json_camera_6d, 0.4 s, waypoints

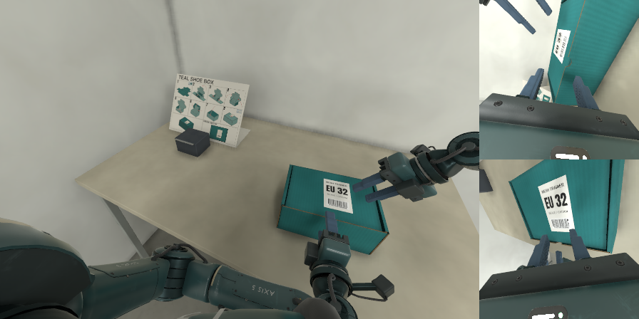R 322 85 502, -50 48 72, 79 58 17, 38. L 211 164 476, 33 -42 85, -6 89 46, 55. Base. Head 19 39. Camera 563, 0 -78 -63
{"right": {"position": [0.322, 0.085, 0.502], "rotation": [0.342, -0.656, 0.673, 0.795, 0.584, 0.166], "gripper": 0.038}, "left": {"position": [0.211, 0.164, 0.476], "rotation": [0.943, 0.201, -0.264, -0.060, 0.886, 0.459], "gripper": 0.055}, "base": [0.000, 0.000, 0.000], "head": [0.340, 0.680]}

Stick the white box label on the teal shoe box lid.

{"right": {"position": [0.406, 0.070, 0.444], "rotation": [0.342, -0.656, 0.673, 0.795, 0.584, 0.166], "gripper": 0.060}, "left": {"position": [0.143, 0.121, 0.451], "rotation": [0.944, 0.200, -0.261, -0.060, 0.885, 0.461], "gripper": 0.060}, "base": [0.000, 0.000, 0.001], "head": [0.339, 0.680]}
